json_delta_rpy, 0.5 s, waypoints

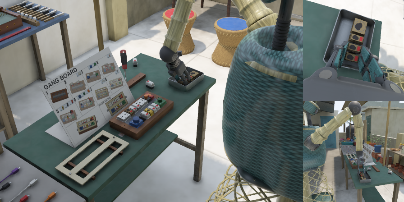R 543 -378 854, -12 -52 -85, -97 22 0, 40. Base. Camera -110 1146 1905, 39 -71 -59, -88 -47 -2

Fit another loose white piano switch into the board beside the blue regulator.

{"arm": {"position": {"x": 0.1, "y": 0.2, "z": -1.4}, "rotation": {"roll": 0.1, "pitch": 0.1, "yaw": 0.5}, "grip": 0.50}, "base": {"forward": -0.2, "left": 0.0, "turn_left": 0.0}}
